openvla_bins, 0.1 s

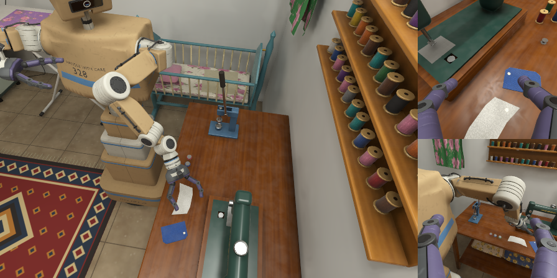R -508 -217 752, 97 2 26, 15 76 -63, 126, tips 0 -74 146, 0 74 147. L -79 241 899, 37 92 11, -86 39 -33, 91, tips 0 54 146, 0 -54 147. Camera 1737, 4 -60 -80

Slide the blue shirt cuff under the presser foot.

128 128 128 128 128 128 255 128 128 128 128 128 128 116 139 129 127 135 136 185 128 128 128 128 128 128
